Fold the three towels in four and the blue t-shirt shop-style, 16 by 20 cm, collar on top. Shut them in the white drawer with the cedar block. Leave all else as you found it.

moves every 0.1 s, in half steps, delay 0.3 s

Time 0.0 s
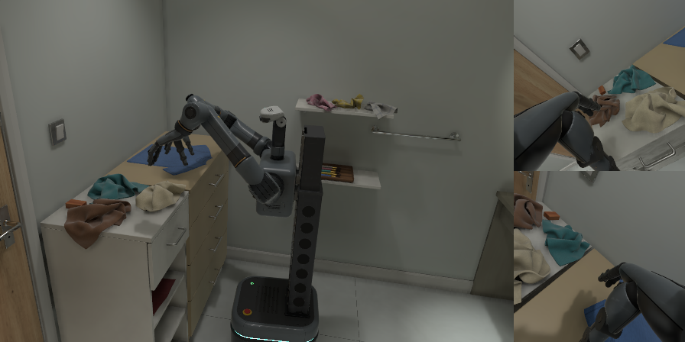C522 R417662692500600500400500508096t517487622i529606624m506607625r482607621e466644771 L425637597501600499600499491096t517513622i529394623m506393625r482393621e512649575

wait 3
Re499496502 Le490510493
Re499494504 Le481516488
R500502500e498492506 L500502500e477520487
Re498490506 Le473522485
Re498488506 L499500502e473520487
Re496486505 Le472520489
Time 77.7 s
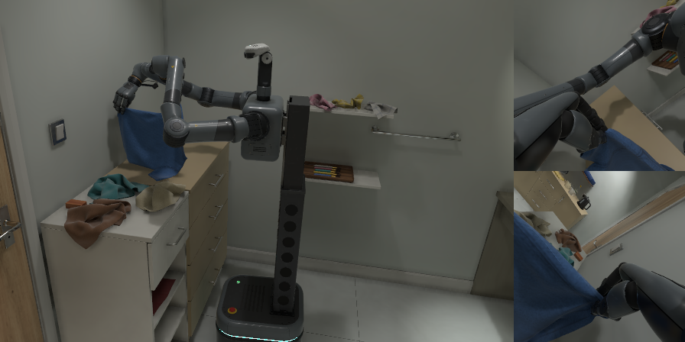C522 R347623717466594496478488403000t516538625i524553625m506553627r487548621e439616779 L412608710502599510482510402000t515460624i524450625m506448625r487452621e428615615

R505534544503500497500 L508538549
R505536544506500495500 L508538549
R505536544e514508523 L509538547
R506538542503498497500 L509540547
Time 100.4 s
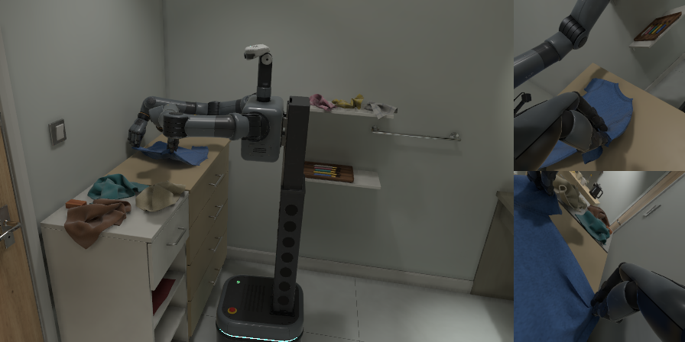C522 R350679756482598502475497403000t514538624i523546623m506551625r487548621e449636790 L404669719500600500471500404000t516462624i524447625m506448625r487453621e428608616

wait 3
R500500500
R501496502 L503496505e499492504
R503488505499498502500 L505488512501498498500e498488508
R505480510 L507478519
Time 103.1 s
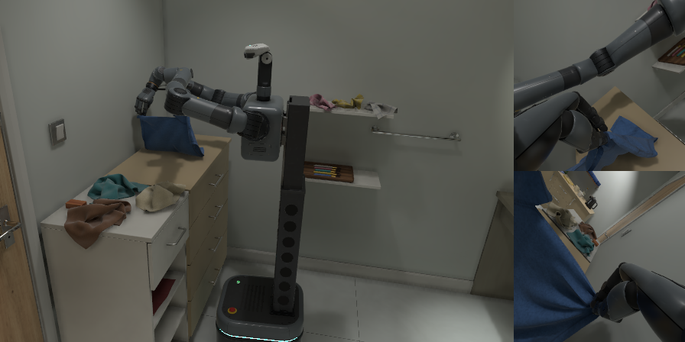C522 R355641773474596496478490403000t515540624i523543622m506551625r487548621e454622800 L415627751502600508477508403000t516462624i524447625m506448625r487453621e427590639

R507456517497500503500t505523491 L510452528504498499500
R505454516497500503500 L510452528504498499500
R505454516496500505500 L512452529504498499500
R506454514 L511450526504498499500
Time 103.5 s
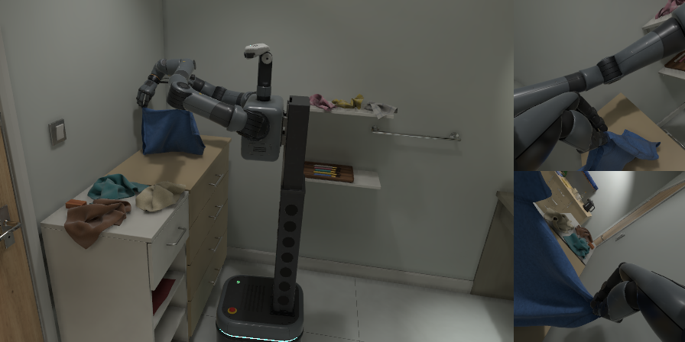C522 R357630777471595494479487403000t514540624i523544622m506551625r487548621e455618801 L418615758503599511479512403000t516462624i524447625m506448625r487453621e428586644

R508452515499500504500 L511450526504498499500e513476525
R506452514497500503500 L511448526506496500500e516474524
R506452514496500505500e500472500 L509450526e515478526
R506452514 L509450526504498499500
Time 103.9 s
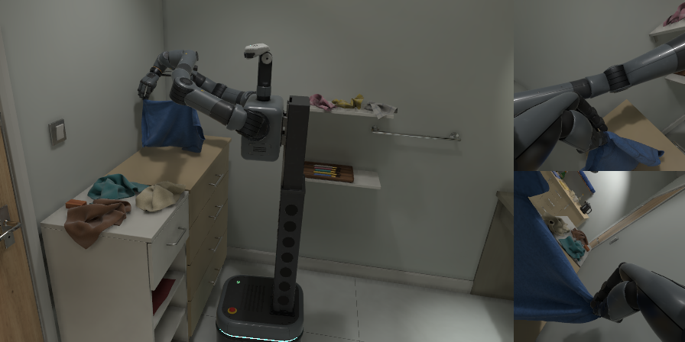C522 R358620781468594492479485403000t514540624i523544622m506551625r487548621e455614802 L420605765504599514480515403000t516462624i524447625m506448625r487453621e430582650

R506450514497500503500 L511450526504498499500
R506454514496500505500 L509452524504498499500
R505460512 L507456519504498499500
R503466509499500502500 L508466515504498499500
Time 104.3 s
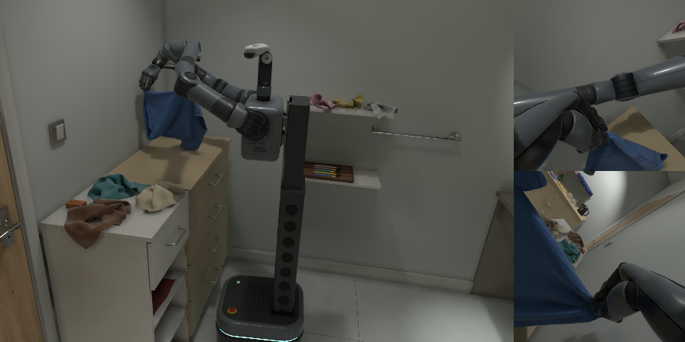C522 R359609784465593490480482404000t514540624i523544622m506551625r487548621e455608801 L422593771504598517482518403000t516462624i524447625m506448625r487453621e433577656

R503474505499500502500 L505474510
R501484502 L503484505
hold
hold
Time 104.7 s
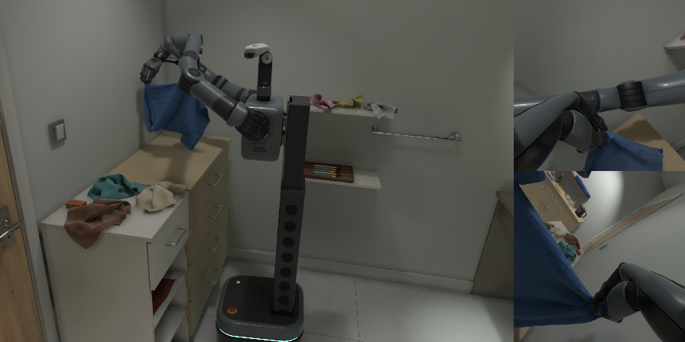C522 R360602786463592488480480404000t514540624i523544622m506551625r487548621e454604800 L423585775504598520484520403000t516462624i524447625m506448625r487453621e436574662

L500500500
hold
hold
hold
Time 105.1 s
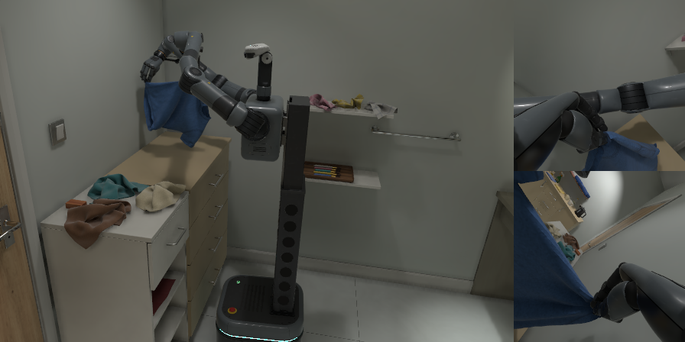C522 R360600787463592488480480404000t514540624i523544622m506551625r487548621e454603800 L424583776504598520484521404000t516462624i524447625m506448625r487453621e437574663

hold
hold
hold
hold
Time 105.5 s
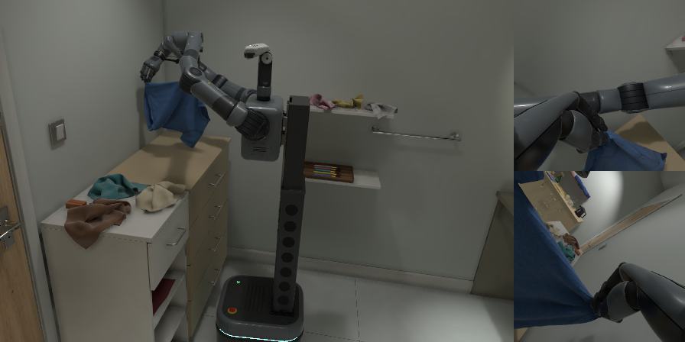C522 R360600787463592488480480404000t514540624i523544622m506551625r487548621e454603800 L423583776504598520484521404000t516462624i524447625m506448625r487453621e437574663

hold
hold
hold
hold
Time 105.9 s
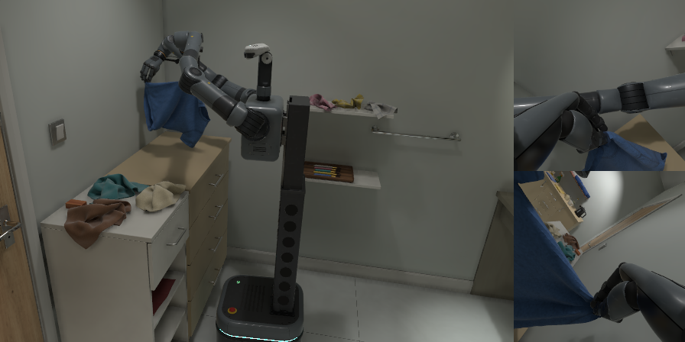C522 R360600787463592488480480404000t514540624i523544622m506551625r487548621e454603800 L423583776504598520484521404000t516462624i524447625m506448626r487453621e437574663

hold
hold
hold
hold
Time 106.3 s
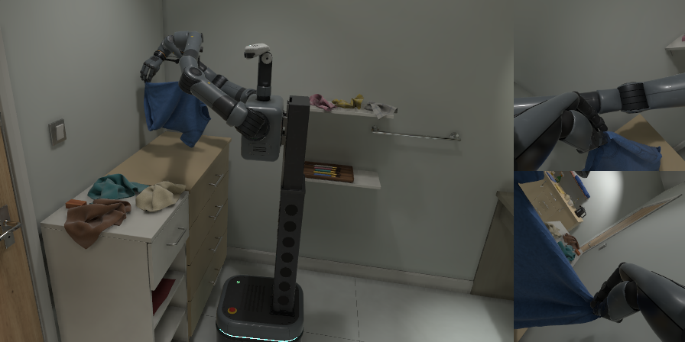C522 R360600787463592488480480404000t514540624i523544622m506551625r487548621e454603800 L423583776504598520484521404000t516462624i524447625m506448626r487453621e437574663

hold
hold
hold
hold
hold
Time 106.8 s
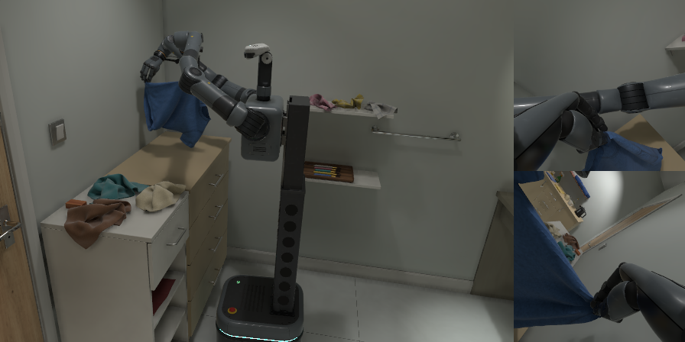C522 R360600787463592488480480404000t514540624i523544622m506551625r487548621e454603800 L423583776504598520484521404000t516462624i524447625m506448626r487453621e437574663

hold
hold
hold
hold
hold
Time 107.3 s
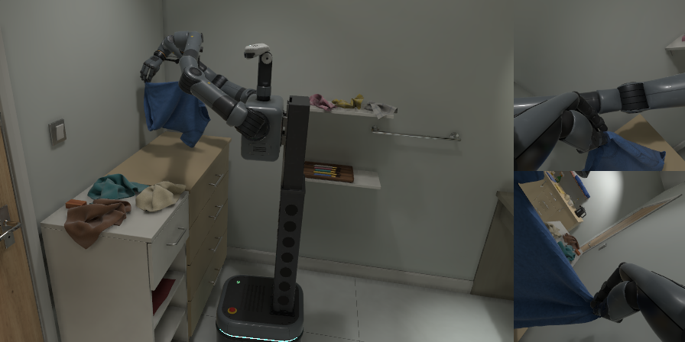C522 R360600787463592488480480404000t514540624i523544622m506551625r487548621e454603800 L423583776504598520484521404000t516462624i524447625m506448626r487453621e437574663

hold
hold
hold
hold
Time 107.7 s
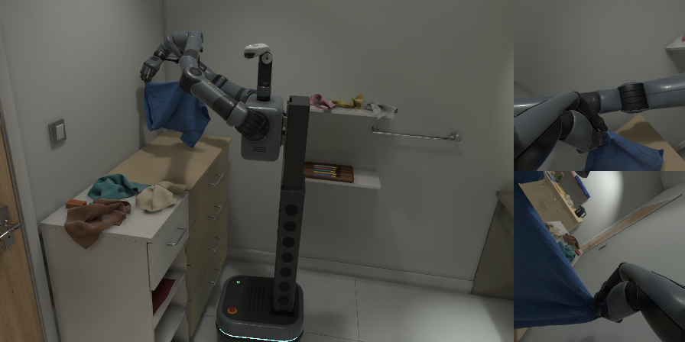C522 R360600787463592488480480404000t514540624i523544622m506551625r487548621e454603800 L423583776504598520484521404000t516462624i524447625m506448626r487453621e437574663

R499510496 L500510494
R499524489 L499522489499500502500
R497534482 L495534482498500501500e491504474
R496540478502500499500 L496540474
R496538472 L494538465498500501500
R494534465 L494536458498500501500
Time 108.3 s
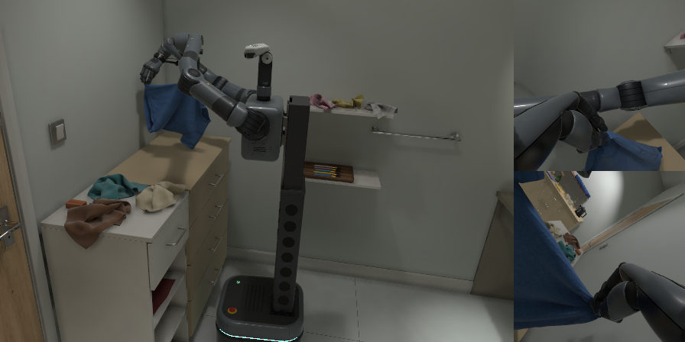C522 R360603785462592488480480404000t514540624i523544622m506551625r487548621e454605800 L423587774503598520484520403000t516462624i524447625m506448626r487453621e436575661

R494532458502498499500 L494534452498500499500
R493530456 L493530450498500499500
R493526454502500499500e500512500 L490528445496500501500
R491524453 L490528445e495508448
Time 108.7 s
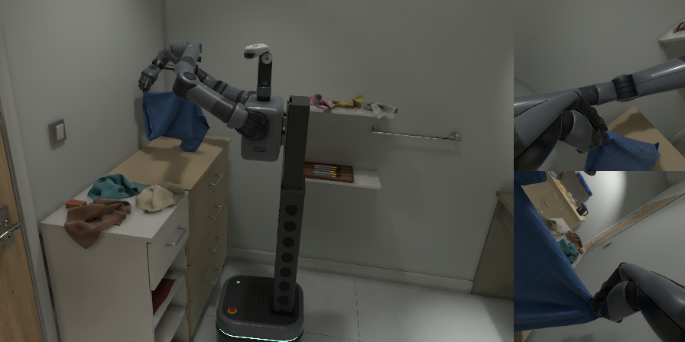C522 R359611780463592489480481404000t514540624i523544622m506551625r487548621e455611802 L422594767502598518484519403000t516462624i524447625m506448626r487453621e433577652

R493524454 L490526443e496510446
R492524451502500499500 L491526441496502499500e498512447
R493526450 L490526443
R493524450 L490526445498500501500
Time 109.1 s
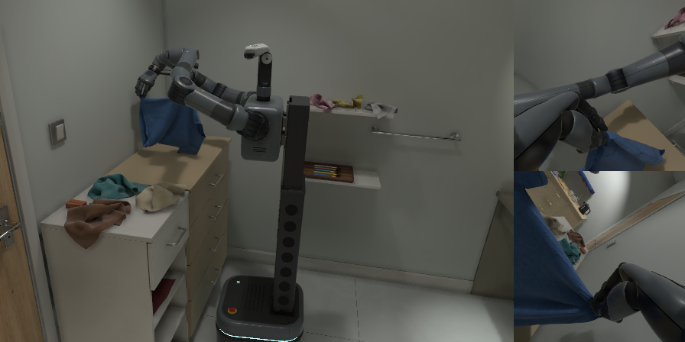C522 R357617770464593491480483403000t514540624i523544622m506551625r487548621e455614802 L420601756502599517484517403000t516462624i524447625m506448625r487453621e430580640

R491528453502500499500 L490528445498500501500
R493528454 L491530447
R493528454502500499500 L493532450498500499500
R493532454 L492534451e510516455
